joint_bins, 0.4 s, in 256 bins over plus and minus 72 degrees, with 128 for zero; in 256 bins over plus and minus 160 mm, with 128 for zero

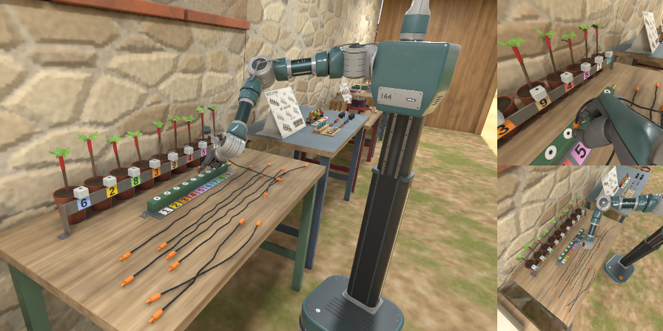R joints 75 59 -123 80 -132 82 19, 456 -552 91, 41 -48 -77, -77 -64 0, 1, tips 15 37 125, 16 60 126, 6 45 63, -10 43 56, -22 42 51. Torso joints 827. Base. Camera 1140 343 558, -68 -63 -37, -70 72 6

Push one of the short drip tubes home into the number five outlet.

125 124 130 112 137 119 113 0 128 128 128 128 128 128 128 128 128 128 128 128 128 128 128 128 128 128 128
